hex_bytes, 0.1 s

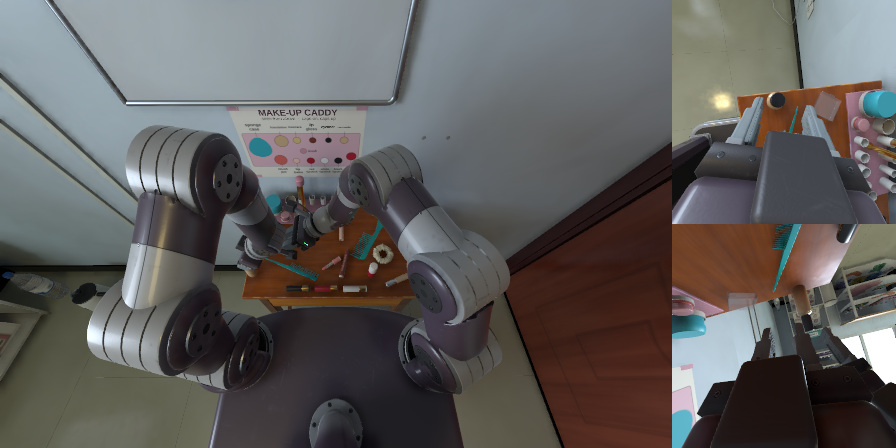R -163 659 355, -77 63 -6, 0 -9 -100, 31. L -254 649 307, -49 85 20, 28 -7 96, 57. Base. Head 0 57. Camera 1546, 0 84 54, 100 0 0

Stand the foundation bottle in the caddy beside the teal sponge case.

8A77A471A82D874857AC07A07DA86E7E784788363F800800800800800
